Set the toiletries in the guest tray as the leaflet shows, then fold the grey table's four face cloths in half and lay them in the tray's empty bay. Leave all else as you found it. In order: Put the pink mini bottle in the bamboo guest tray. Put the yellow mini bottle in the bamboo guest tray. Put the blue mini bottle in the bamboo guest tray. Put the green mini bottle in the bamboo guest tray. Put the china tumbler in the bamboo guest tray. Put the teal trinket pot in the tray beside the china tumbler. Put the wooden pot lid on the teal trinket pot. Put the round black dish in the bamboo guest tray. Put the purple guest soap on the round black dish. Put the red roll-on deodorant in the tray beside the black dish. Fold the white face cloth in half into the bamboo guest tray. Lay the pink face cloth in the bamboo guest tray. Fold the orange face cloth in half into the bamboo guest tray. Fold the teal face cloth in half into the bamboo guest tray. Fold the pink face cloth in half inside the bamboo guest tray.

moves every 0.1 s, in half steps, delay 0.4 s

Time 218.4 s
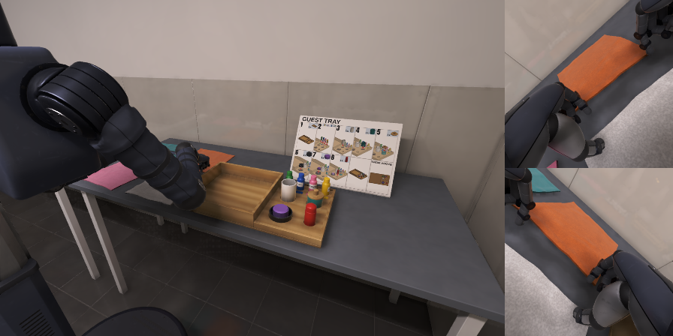C526 R433627504500598520521480596028t515517624i515574625m506544574r490540566l478539560e452587394 L393627520516598513441520421028t515484625i515425626m506456574r490460566l479461560e320597436

Lt499496499
L501504504502500500500t499495499
R502502502
hold
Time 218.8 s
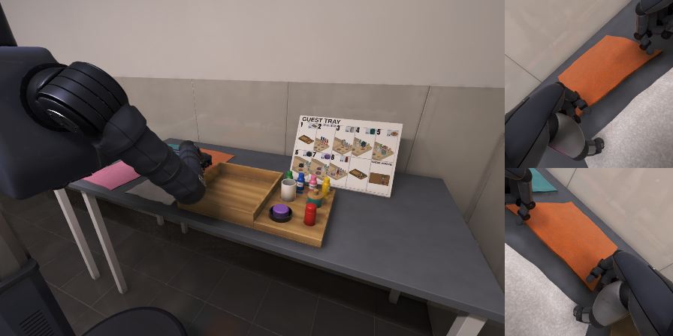C526 R435627508500598520521480596025t515520625i515574625m506544574r490540566l478539560e451585397 L395627524516598513441520421026t515482625i515425626m506456574r490460566l479461560e322596439

R502498502t499498499i500505500e508496499 L500498502t499502500i500496500
R500490500t499496499 L500490500t499504500
R499482496t500495499 L499482496t499505500
R492478486t500496500 L494478489498500500500t500504500
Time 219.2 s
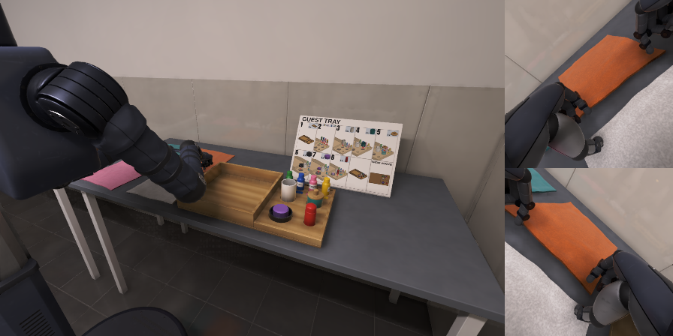C526 R435627509500598520521480596025t515520625i515574625m506544574r490540566l478539560e451585398 L395628524515598514441520421024t515480624i515425626m506456574r490460566l479461560e322596439

R489482474496500501500 L488482475496500501500
R481492458491500504500 L481492462493500503500
R477500447491500504500 L476498453491500504500t501501500
R474502440489500504500 L473502446489500506500
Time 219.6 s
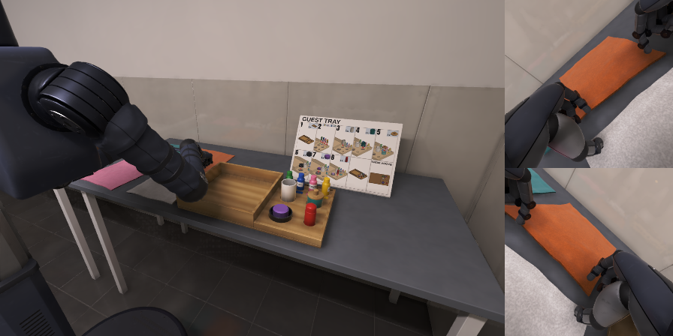C526 R435625508500598521521480596031t514516624i515579625m506544574r490540566l478539560e453585397 L395625524515598514441520422030t514484624i515421626m506456574r490460566l479461560e321596439

R474500440489498506500 L474502444487500506500
R474502440489500506500 L472502444487500506500
R476504443489500504500 L473502446489502506500
R477502447489500504500e507508475 L476502451491502504500
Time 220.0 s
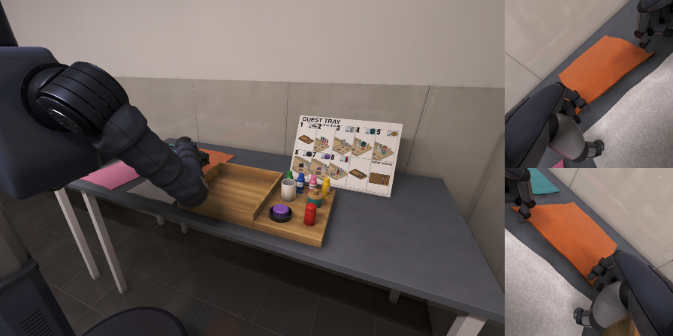C526 R431624499498599516522485597032t514515624i515579625m506544574r490540566l478539560e454588391 L390623516513599508441515421031t515485624i515421626m506456574r490460566l479461560e317597434

R482504454491500504500 L481504460491500502500
R486508465493500503500 L485508471
R488512475 L490512478498500502500
R489514482 L493516482
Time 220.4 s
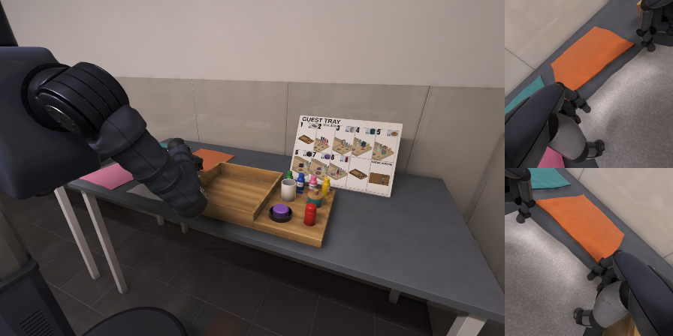C526 R425624484494600507522495597032t515515624i515579625m506544574r490540566l478539560e455590384 L384624502509600499440505420032t515486624i515421626m506456574r490460566l479461560e311598427

R492516486 L494514487
R498512491 L497512493
R499510496 L498510498
R500510500 L500508500
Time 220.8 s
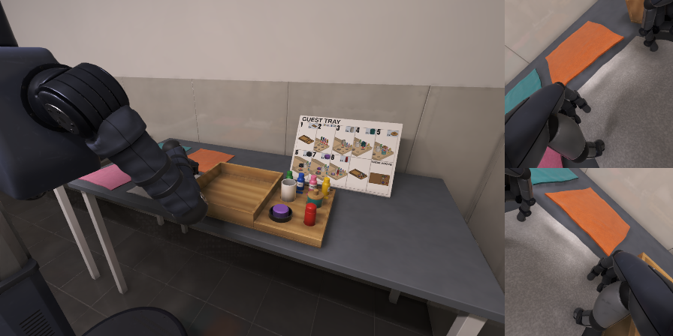C526 R422626479492600504522498598032t515515624i515579625m506544574r490540566l478539560e454592380 L381626497508600497440502420032t515486624i515421626m506456574r490460566l479461560e309598423

R500508502 L500506500
hold
hold
Rt501504500i500497500 Lt500497500i500504500
